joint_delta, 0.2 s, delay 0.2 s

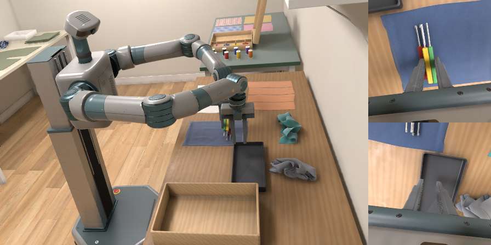R joints 98 30 -100 77 98 -85 -41, 716 -209 84, 0 0 -100, 100 -6 0, 32. L joints 95 12 -101 80 97 -80 -27, 659 -1 36, -1 -1 -100, -100 6 1, 24. Torso joints 605. Base. Camera 711 -1421 895, -15 85 -50, 99 10 -13

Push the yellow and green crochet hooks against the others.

R500500500501500501500500 L498491493476501507487496 B500500500
